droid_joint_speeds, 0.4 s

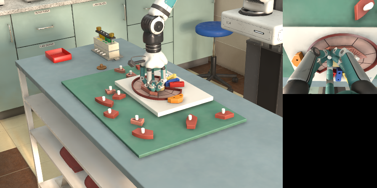R joints -3 42 99 1 38 148, 615 33 901, 1 1 -100, -83 -56 -2, 13, tips 0 -14 146, 13 -4 146, 8 11 146, -9 12 146, -14 -4 146. Torso joints 741. Base. Camera 1436 1347 1586, -45 -79 -42, -86 52 -4

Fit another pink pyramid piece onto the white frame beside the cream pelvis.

[0.00, -0.10, 0.02, 0.00, 0.09, 0.00, 0.85, 0.000, -0.003, 0.000, 0.001, 0.002, 0.000, 0.000, 0.003, 0.000, 0.000, 0.000, 0.002, 0.000, 0.000, 0.000, 0.000, 0.000, 0.000, 0.000]
